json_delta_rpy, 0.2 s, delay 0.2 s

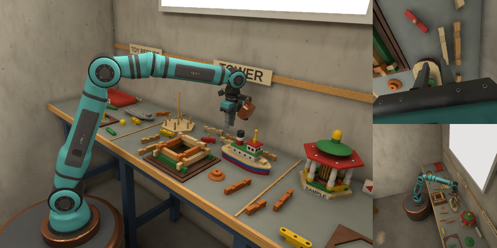R 810 -104 126, -1 0 -100, 92 38 -1, 26. Base. Camera 155 -1129 636, 36 85 -40, 93 -38 4

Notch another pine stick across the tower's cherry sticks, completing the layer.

{"arm": {"position": {"x": 4.1, "y": 0.1, "z": -17.5}}}
